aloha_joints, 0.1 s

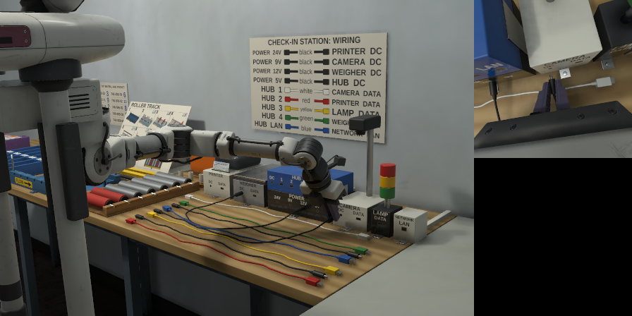R joints -21 86 93 91 -57 -77 -74, 855 -229 43, 51 0 -86, -1 -100 -1, 11. Torso joints 605. Base. Camera -360 -1030 523, 71 67 -21, 68 -73 -4
[-0.369, 1.504, 1.628, 1.590, -0.993, -1.350, -1.285, 0.10, 0.605, 0.000, 0.000, 0.000]

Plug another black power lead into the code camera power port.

[-0.363, 1.509, 1.628, 1.574, -1.000, -1.344, -1.277, 0.00, 0.603, 0.000, 0.000, 0.000]
